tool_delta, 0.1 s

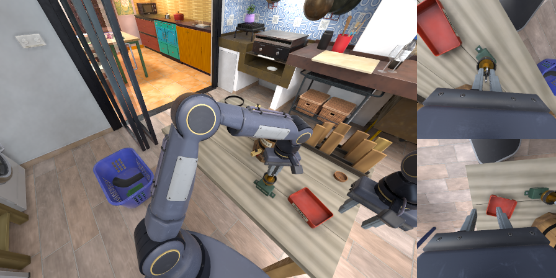R 405 447 150, 0 100 0, -68 0 74, 44. L 256 519 340, 0 100 0, -100 0 6, 13. Base. Camera 657, 0 70 71, 100 0 0

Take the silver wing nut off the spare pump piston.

R500500500 L493507487500500497487 B500500500
